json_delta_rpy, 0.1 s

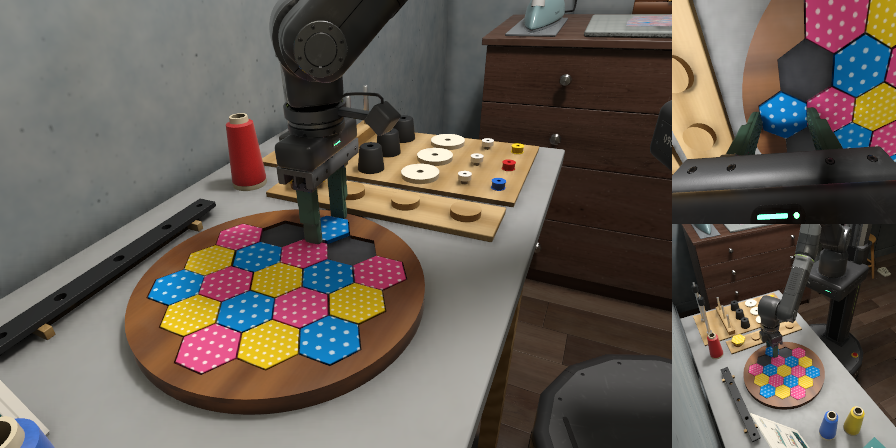R 642 94 33, -1 0 -100, 39 92 0, 54. Camera 556 608 334, 12 -85 -51, -99 -10 -7

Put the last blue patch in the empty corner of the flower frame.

{"arm": {"position": {"x": -0.3, "y": 0.4, "z": 0.0}, "rotation": {"roll": -0.2, "pitch": -0.1, "yaw": 0.0}, "grip": 0.45}}
